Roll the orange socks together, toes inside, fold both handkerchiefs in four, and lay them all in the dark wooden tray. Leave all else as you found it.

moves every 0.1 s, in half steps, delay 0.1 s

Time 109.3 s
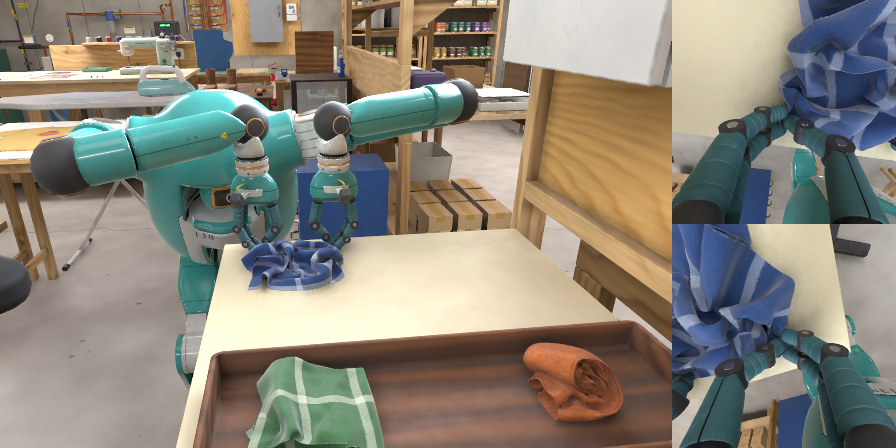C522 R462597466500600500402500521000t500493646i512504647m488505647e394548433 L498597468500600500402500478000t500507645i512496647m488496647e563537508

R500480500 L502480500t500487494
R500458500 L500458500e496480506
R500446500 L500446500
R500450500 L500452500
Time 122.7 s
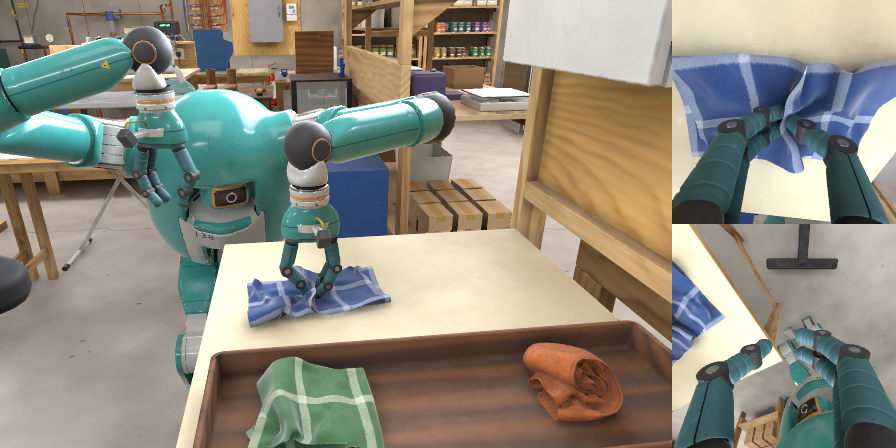C522 R429565446500600500406500534025t500478645i512520647m488521647e358530436 L490596423496600498404495473000t500509645i512496646m488496646e544539476

L510458502489494536500
L510440502483490548500
L510436502481482552500
L510438498479474552500
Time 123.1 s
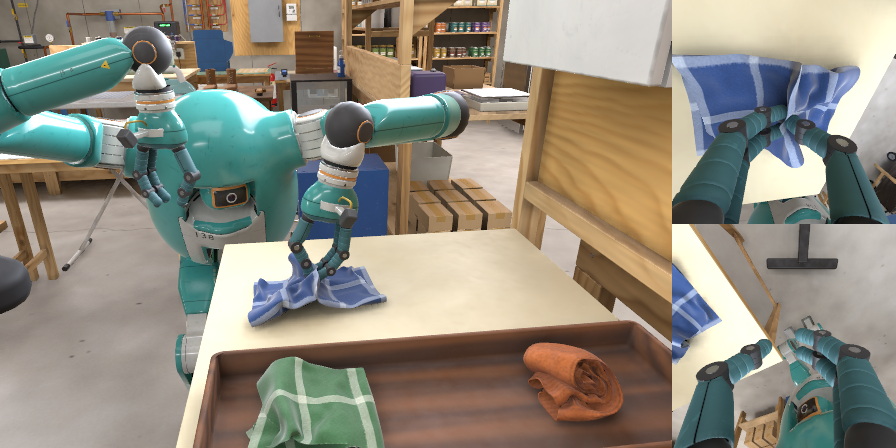C522 R429565446500600500406500534025t500478645i512520647m488521647e358530436 L491584423463591484415460466000t500509645i512496646m488496646e555540490

L508442494477466548500
L506444492475462544500
L502448490475458538500
L498454486475452532500
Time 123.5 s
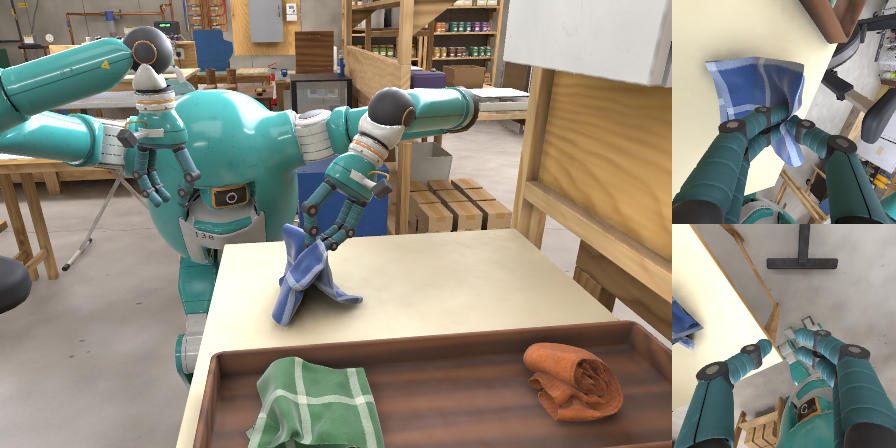C522 R429565446500600500406500534025t500478645i512520647m488521647e358530436 L492571420447572455444430455000t500509645i512497646m488496646e563540507

L494460484476448526500
L492464484478450522500
L492472486484462518500
L494482490488472512500
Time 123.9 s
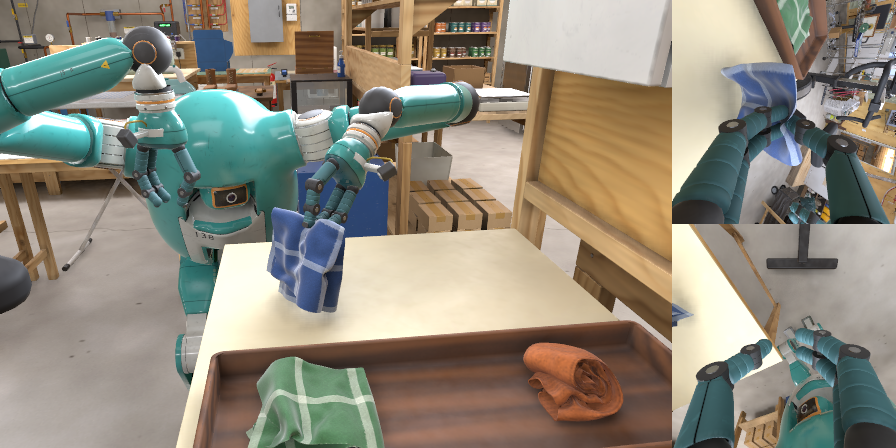C522 R429565446500600500406500534025t500478645i512520647m488521647e358530436 L491565417456557431468418452000t500509645i512497646m488496646e565538514

L498490494494486506500
L500496498
hold
hold
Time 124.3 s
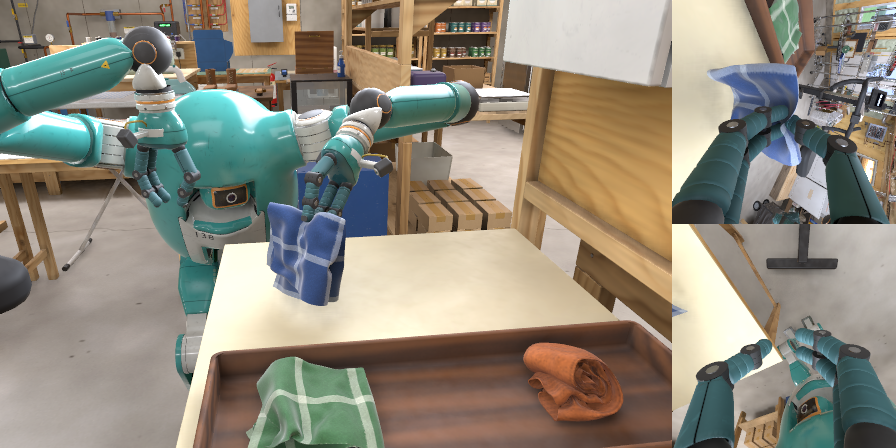C522 R429565446500600500406500534025t500478645i512520647m488521647e358530436 L491563416459554427474416453000t500509645i512497646m488496646e565538514

hold
hold
hold
hold
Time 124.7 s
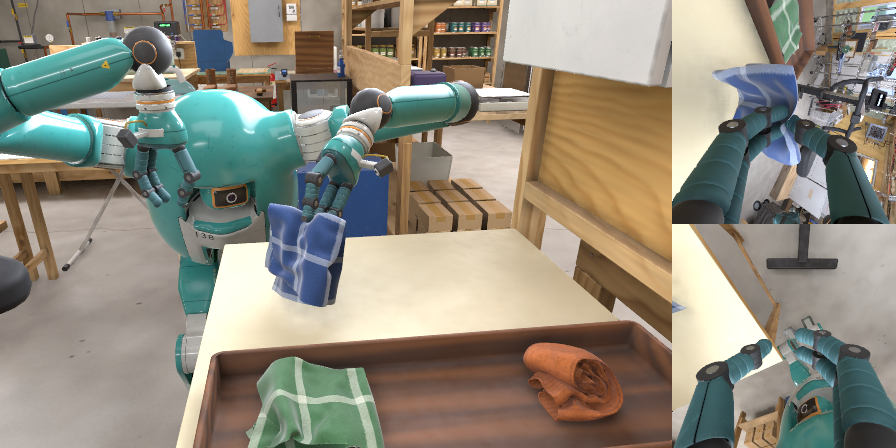C522 R429565446500600500406500534025t500478645i512520647m488521647e358530436 L491563416459554427473416453000t500509645i512497646m488496646e565538514

hold
hold
hold
hold
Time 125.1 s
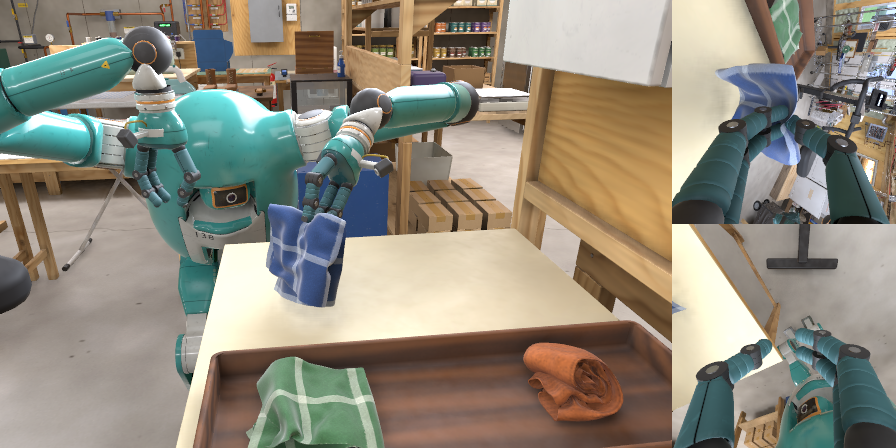C522 R429565446500600500406500534025t500478645i512520647m488521647e358530436 L491563416459554427473416453000t500509645i512497646m488496646e565538514

hold
hold
hold
hold
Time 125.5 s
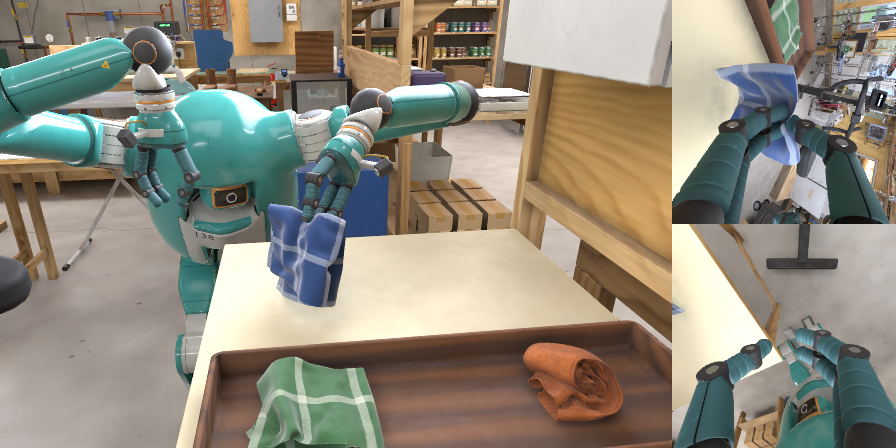C522 R429565446500600500406500534025t500478645i512520647m488521647e358530436 L491563416459554427473416453000t500509645i512497646m488496646e565538514

hold
hold
hold
hold
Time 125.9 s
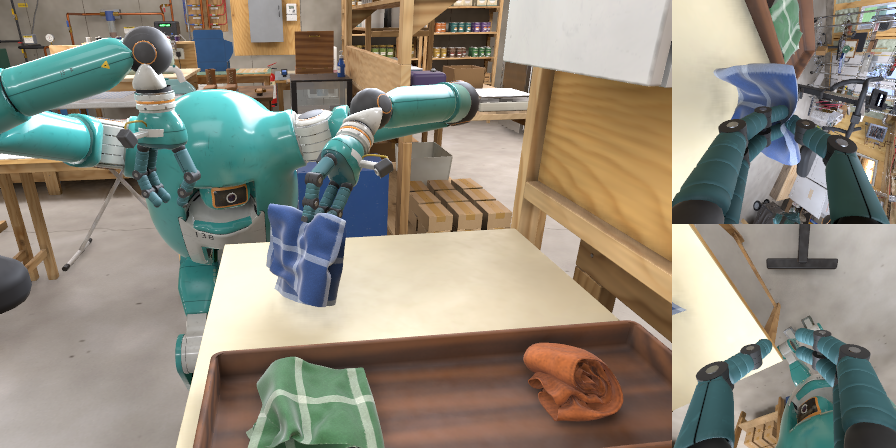C522 R429565446500600500406500534025t500478645i512520647m488521647e358530436 L491563416459554427473416453000t500509645i512497646m488496646e565538514

hold
L510496486500496500500e496492494
L523490466500492500500
L537484441502486498500
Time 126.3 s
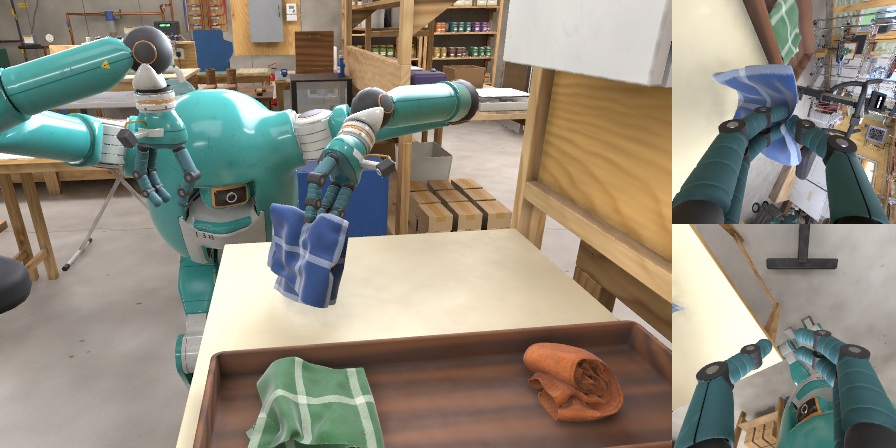C522 R429565446500600500406500534025t500478645i512520647m488521647e358530437 L493562413461554426475416452000t500509645i512497646m488496646e564537513

L549482423504482498500
L554476413504480498500
L558474411502478498500
L558478411502478498500e477498446
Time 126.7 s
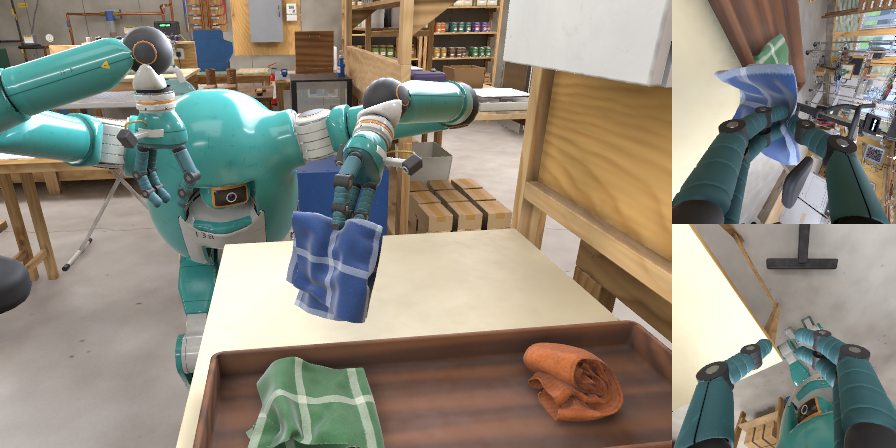C522 R429565446500600500406500534025t500478645i512520647m488521647e358530436 L505558394472557423481418446000t500509645i512497646m488496646e561538502

L558482411502476498500e471494441
L558490409502472498500e467496439
L558500409500468500500e463500435
L558506407498466500500e459504435
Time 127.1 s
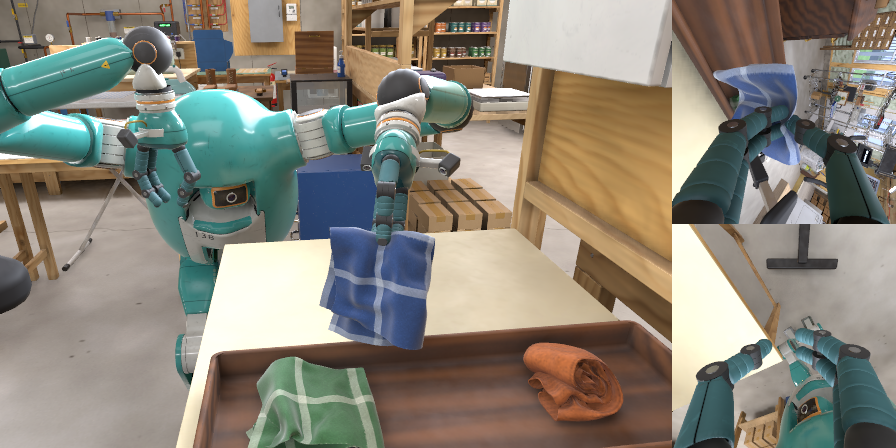C522 R429565446500600500406500534025t500478645i512520647m488521647e358530437 L519556372491559420494419442000t500509645i512497646m488496646e554538489

L558508407498464498500e451504433
L554510411498466498500e445504433
L550514415498470500500
L537526427498478500500
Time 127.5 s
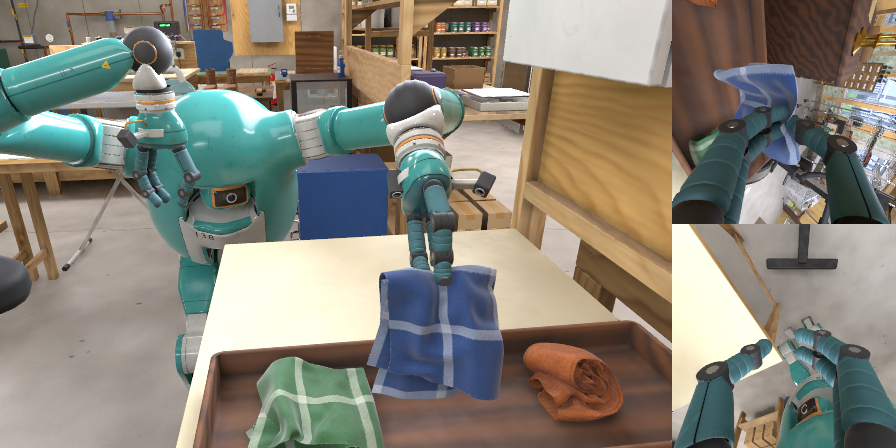C522 R429565446500600500406500534025t500478645i512520647m488521647e358530436 L529558355507558419506419442000t500509645i512497646m488496646e542539474

L523542444500488498500
L511546472500494500500
L502544500504498500500
L498540526510500500500
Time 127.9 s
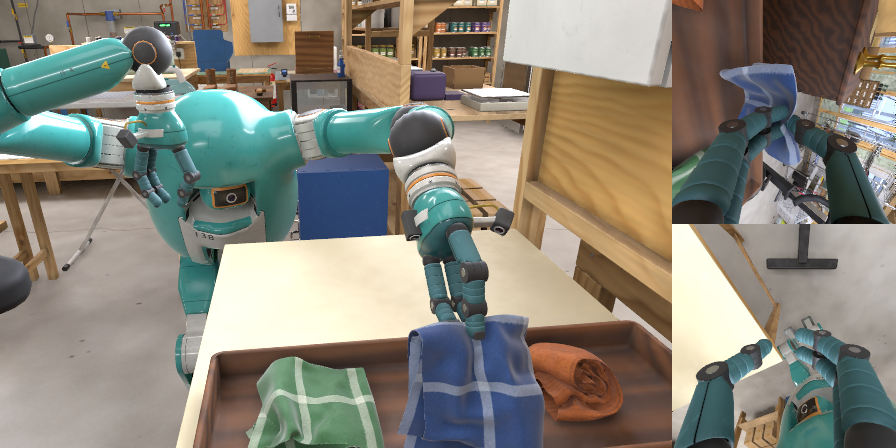C522 R429565446500600500406500534025t500478645i512520647m488521647e358530436 L532567349512560421509420441000t500509645i512497646m488496646e537543468

L495536544518500502500
L495540552526500504500
L495544552534500507500
L495546544536500507500
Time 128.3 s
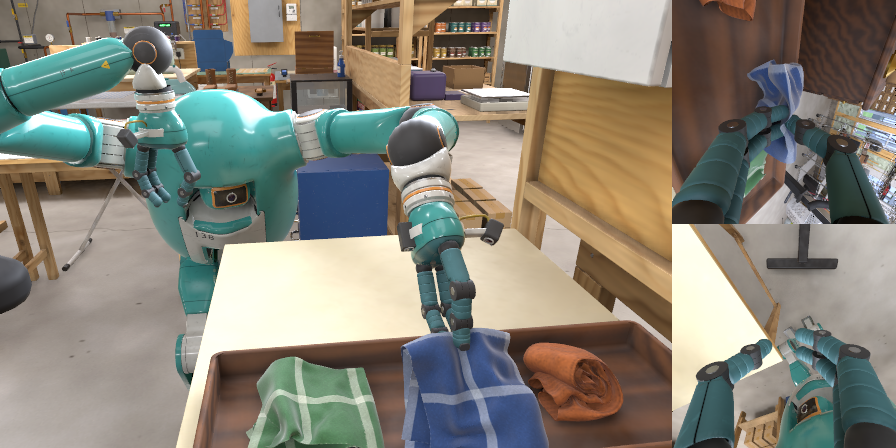C522 R429565446500600500406500534025t500478645i512520647m488521647e358530436 L531578361510576436511435425000t500509645i512497646m488496646e540543471

L495544536536500505500
L496538526528500505500
L498526516518500502500
L500512508510500500500
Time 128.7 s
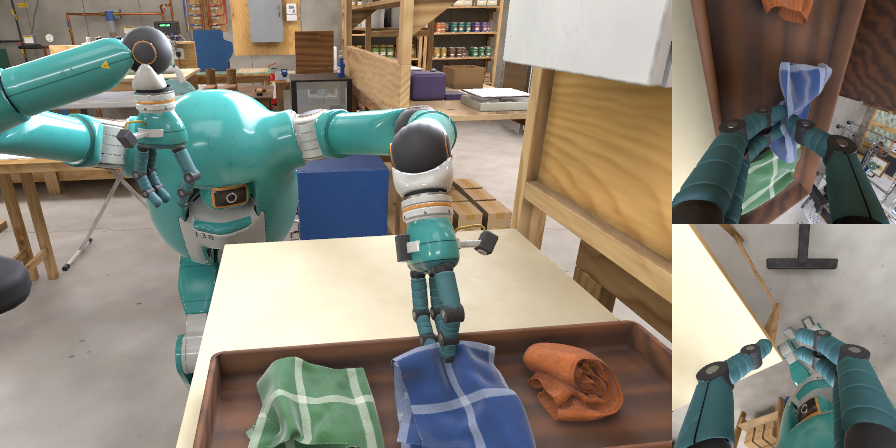C522 R429565446500600500406500534025t500478645i512520647m488521647e358530436 L531585366508586450513449415000t500509645i512497646m488496646e537544469

hold
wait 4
Lt500491496i500506497m500505497
Lt500501499i500495500m500495500
Lt500512501i500484501m500484501
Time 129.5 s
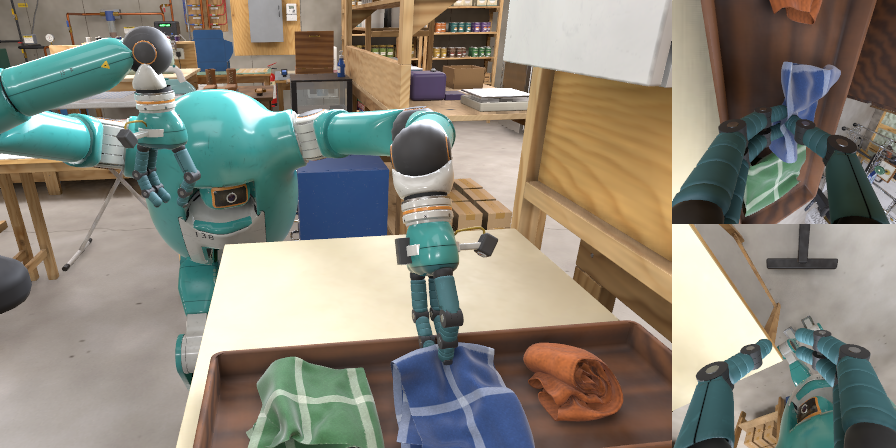C522 R429565446500600500406500534025t500478645i512520647m488521647e358530436 L530585366508587451513450414000t500509645i512496646m488496646e537544468

Lt500516501i500480501m500481501
Lt500515501i500482501m500483501
Li500490500m500491500
Lt500503500
